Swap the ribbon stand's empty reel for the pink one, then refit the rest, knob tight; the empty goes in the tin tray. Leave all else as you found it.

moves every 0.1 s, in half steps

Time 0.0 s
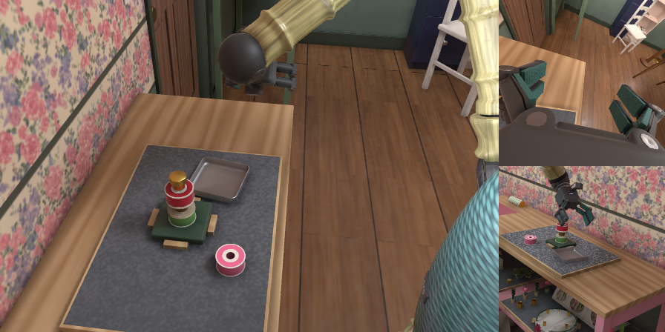C541 R514622468520560578598490482112e600535470

hold
R495500493498494498500
R487502484496486499500
R477502476493478497500
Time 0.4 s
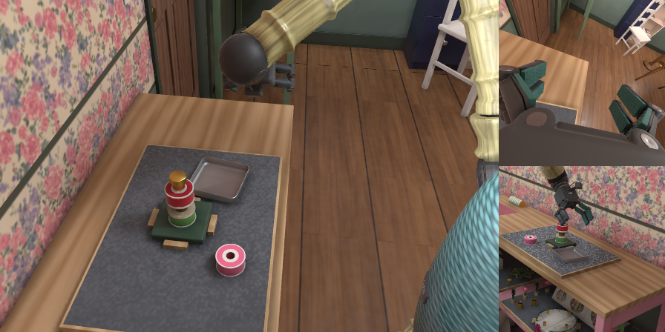C541 R512622466516561577599489489112e600535471

R470502467491470495500
R467504461491466495500e497510515
R469504461491466495500
R467504463489466494500
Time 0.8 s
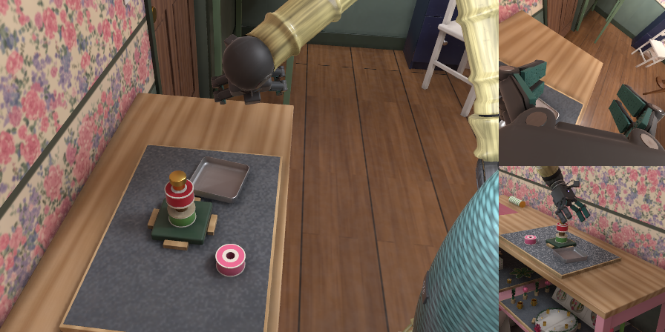C541 R504623458499566575598485514112e599537473

R469504461489466494500
R470504459489466496500e498512521
R470504458489464496500e498516525
R471504460489464496500e498516523
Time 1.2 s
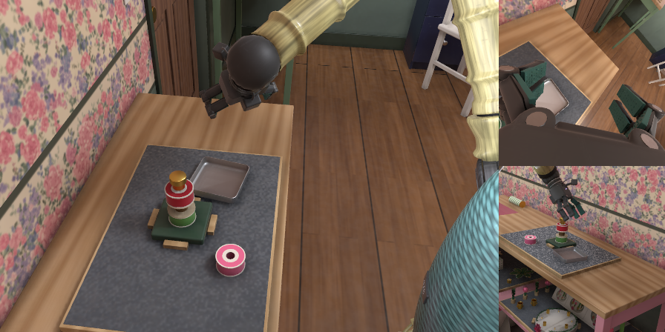C541 R499624450486572568591483537112e598539476

R470504458489466496500e496516521
R472504458489466496500e494516523
R472504458489466496500e494518523
R472504458489466496500e492520524
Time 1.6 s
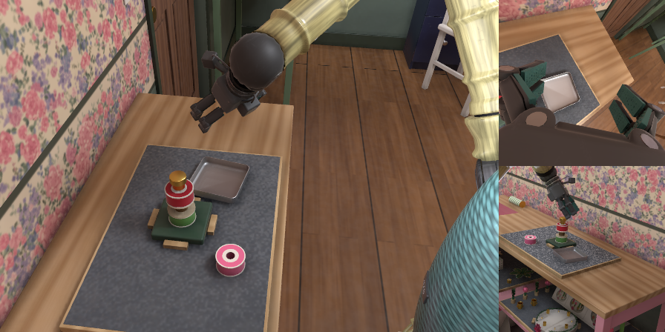C541 R491625440471578556576483563112e597542481

R472504456489464494500e490522524
R474504456489464494500e490522524
R476504457489466496500e488524524
R476504457489466496500e486524525
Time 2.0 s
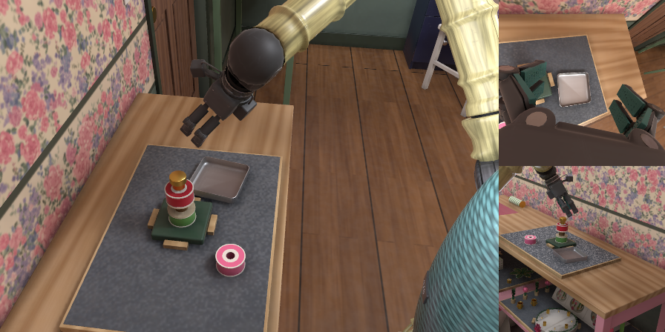C541 R486626432463582543559485579112e594547485

R474506456489466496500e484526523
R474504456489466496500e484528523
R476504455489466494500
R478504455489466494500
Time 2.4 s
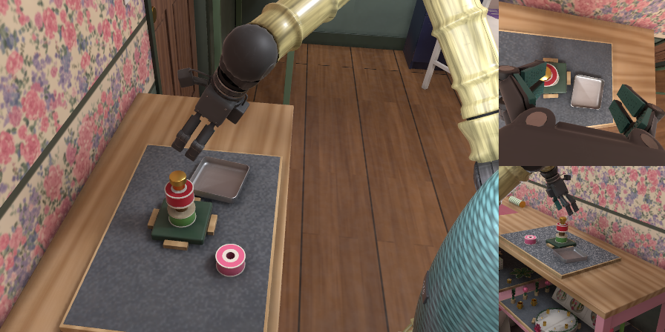C541 R480627421458587524533490594112e590552489

R478506453489466494500
R478504453489464496500
R478504455489466496500e472538523
R481504461489470496500e471538521
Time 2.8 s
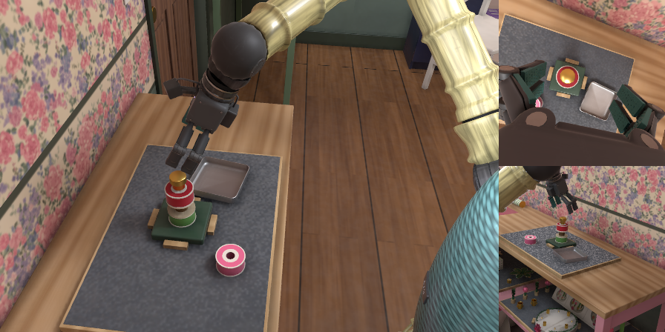C541 R476628412457590509511495599112e584558493

R484504468491474495500
R490502479493484497500
R496500490
R500500498498498500500
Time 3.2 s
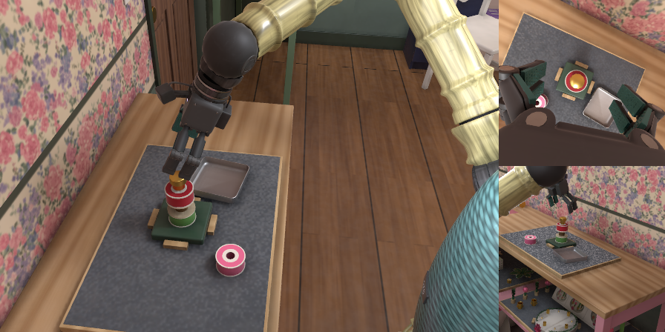C541 R474628408459591499498500600112e581562494

hold
R500500498500500500460
R498502498499504496460
R498504498498508490460
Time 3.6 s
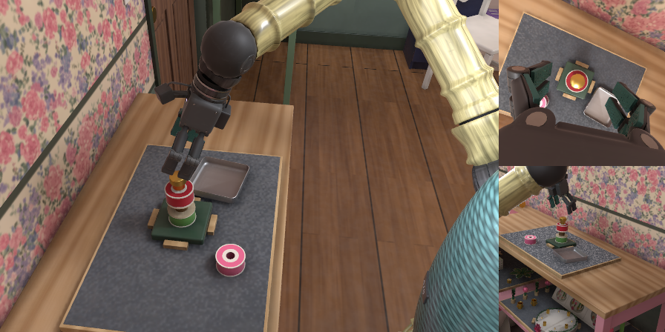C541 R474629407461592499500501600089e581562494

R496508499497514484460
R495510497498518478478
R495512497498520476500
R495512497496520476500
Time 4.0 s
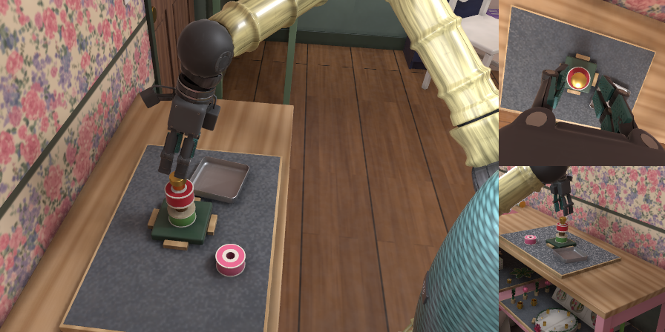C541 R473631407476597501513502599054e575562489

R495512497496520476500
R495510497498520476500
R495510497497520474500e464510478
R497512496495522474500e464514482
